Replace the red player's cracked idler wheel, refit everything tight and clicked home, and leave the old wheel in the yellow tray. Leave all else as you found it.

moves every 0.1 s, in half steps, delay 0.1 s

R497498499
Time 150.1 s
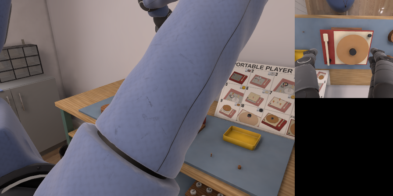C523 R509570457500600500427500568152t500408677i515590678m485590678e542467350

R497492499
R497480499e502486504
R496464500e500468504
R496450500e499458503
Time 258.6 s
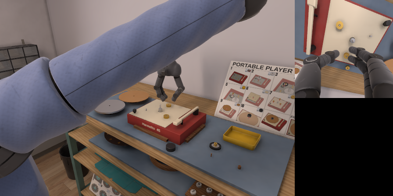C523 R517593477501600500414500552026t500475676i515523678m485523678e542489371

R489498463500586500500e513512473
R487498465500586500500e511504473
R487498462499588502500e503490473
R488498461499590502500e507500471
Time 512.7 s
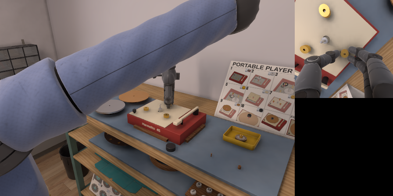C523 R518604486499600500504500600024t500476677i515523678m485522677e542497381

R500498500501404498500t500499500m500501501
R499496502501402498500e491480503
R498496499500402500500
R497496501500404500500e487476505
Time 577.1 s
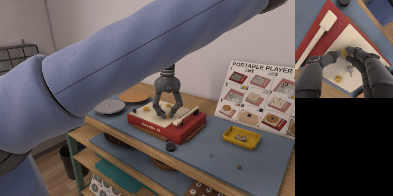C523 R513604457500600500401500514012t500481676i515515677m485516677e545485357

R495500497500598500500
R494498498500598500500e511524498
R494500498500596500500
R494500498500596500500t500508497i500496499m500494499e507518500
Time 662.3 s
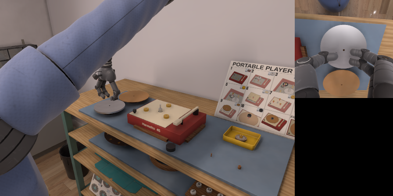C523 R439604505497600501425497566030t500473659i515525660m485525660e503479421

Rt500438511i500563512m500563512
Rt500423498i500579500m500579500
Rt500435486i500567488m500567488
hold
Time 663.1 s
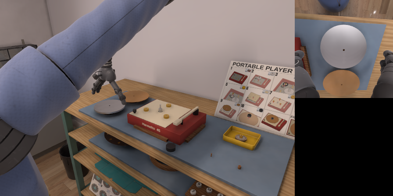C523 R439604505497600501425497566152t500381657i515618661m485618661e503479421

R500522500t500514511i500487508m500487508
R500530500t500508507e502518511
R500530500t500506504i500493505m500492505e501516510
R498526499t500507504i500494504m500493504
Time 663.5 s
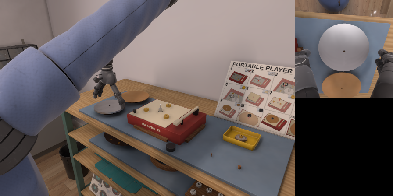C523 R439609505497600501425497566152t500393667i515606668m485607668e504481422

R497524498t500502502i500498502m500498502
R497520501t500508504i500494503m500494503
R497516501t500498499i500501500m500501500
R498510499i500501499
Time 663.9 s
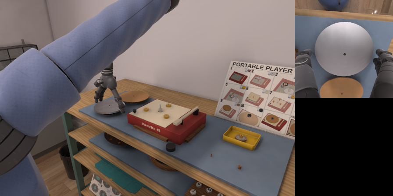C523 R439615505497600501425497566152t500399671i515602671m485601671e504484424

hold
Rm500501499
R497498501
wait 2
Rt500505503i500496503m500496503
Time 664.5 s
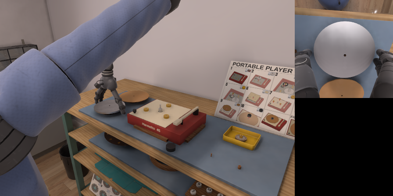C523 R439616505497600501425497566152t500395669i515604670m485603670e505486424

Rt500512507i500489507m500489507
Rt500512507i500489507m500489507
Rt500510505i500488506m500488506
Rt500503501i500499500m500499500
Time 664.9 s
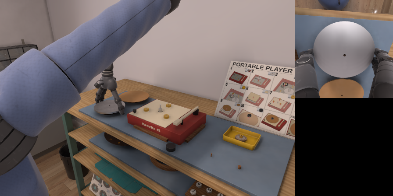C523 R439616505497600502425497566152t500405674i515596675m485596675e505486424

Rt500504501i500494502m500494502
Rt500514506i500487505m500487505
Rt500521507i500481507m500481507
hold
Rt500523508i500481507m500481507
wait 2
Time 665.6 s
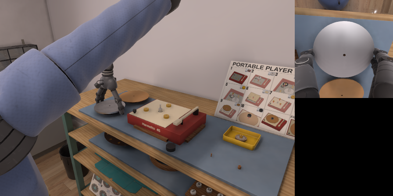C523 R439616505497600502425497566152t500406675i515594676m485594676e505486424

hold
R496498499
R496496499
R497492501
R498486499
R499468497
R502446497
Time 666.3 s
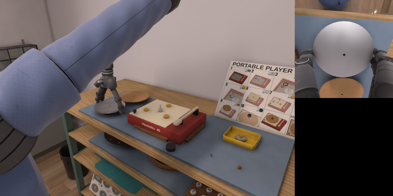C523 R439614505497600502425497566152t500405675i515594676m485593677e505485424

R517424490e504456466
R537416481e514450451
R559426470e530460438
R577446460500500500500e543472430
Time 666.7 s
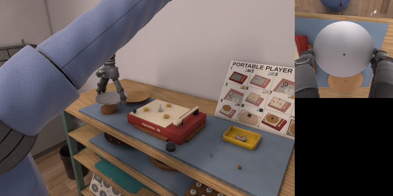C523 R445599502497600502425497566152t500405675i515594676m485593677e506476416

R590466457e548484429
R593478454e550492430
R592490453t500525508i500482506m500482506e548498433
R593494454e545500434
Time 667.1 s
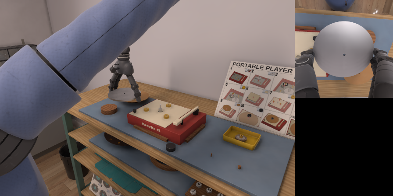C523 R465593492497600502425496565152t500405675i515594676m485593677e517472400

R593496454e545504434
R592496453e542506434
R593496452e539506432
R592494453e535506434
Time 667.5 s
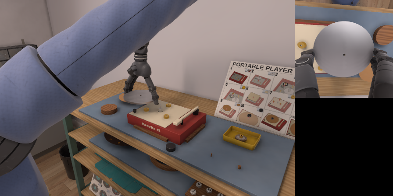C523 R486593483497600502424496565152t500405675i515594676m485593676e527472385

R586494459e530506441
R575498464e526508450
R551508474e520512467
R527516485e514514486
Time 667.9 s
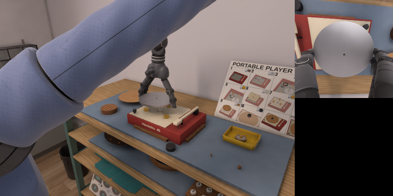C523 R505594474497600502425496566152t500405675i515594676m485593676e534473371

R509512494e507510497
Re503504499
R497494501501500498500
hold
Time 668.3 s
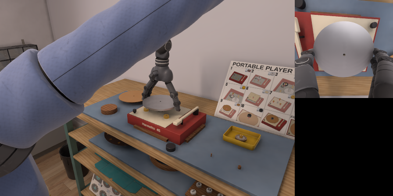C523 R507597473497600502425497566152t500405675i515594676m485593676e535475369

hold
R497500501
R498502503
R498502503
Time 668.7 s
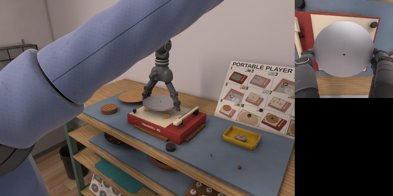C523 R508597473498600502425497566152t500405675i515594676m485593676e535475369

R497502501
hold
R496498499
Ri500483506m500483506
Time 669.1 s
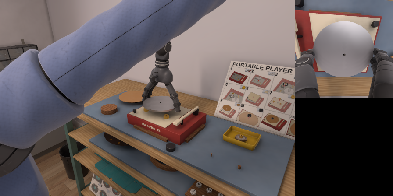C523 R508599473498600502425497566152t500405675i515594676m485593676e536476370

hold
R497496501
hold
R497496498
R498496499
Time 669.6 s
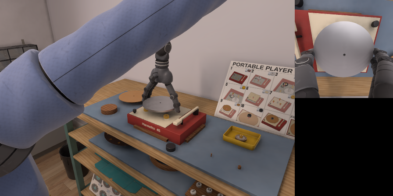C523 R507599473498600502425497566152t500406675i515594676m485594676e536476370

hold
R498496499
R498500499
R497504501
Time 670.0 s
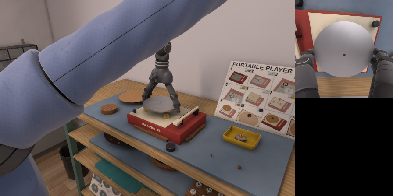C523 R508599473498600502425497566152t500406675i515594676m485594676e536477370

R497506501
R497506498
R497506498
R498506499
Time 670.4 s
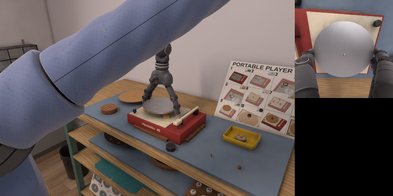C523 R507601473498600502425497566152t500406675i515594676m485594676e536478370

R497508501
R497506501
R498506499e501504506
R497504498
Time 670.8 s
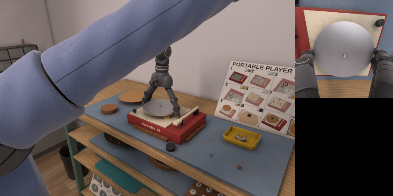C523 R508604473498600502425497566152t500406675i515594676m485594676e537479371

hold
R498494499
hold
hold
hold
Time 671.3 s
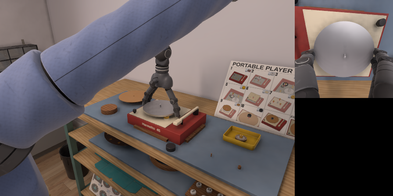C523 R508605473498600502425497566152t500406675i515595676m485594676e537479371

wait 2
Rm500483506
R496498499t500511504i500492503m500492503
Rt500499500i500501500m500501500
Rt500498500i500502499m500502499
Rt500497499i500502498m500502498
Rt500497499i500503498m500503498
Rt500491494i500508494m500508494
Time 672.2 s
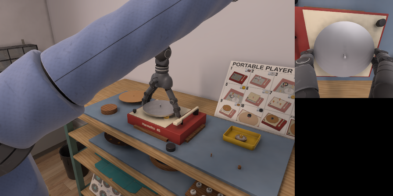C523 R507605473498600502425497566152t500403674i515597674m485597675e537479372

Rt500484487i500516489m500515489
Rt500487490i500511492m500511492
Rt500493494i500506495
hold
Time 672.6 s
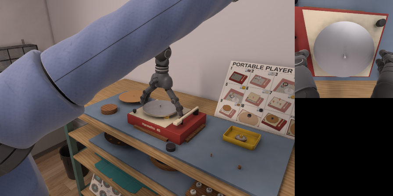C523 R507605473498600502425497566152t500389663i515610665m485609666e537479371

R498494499
R498490499
R497484501
R497476501
R497468501
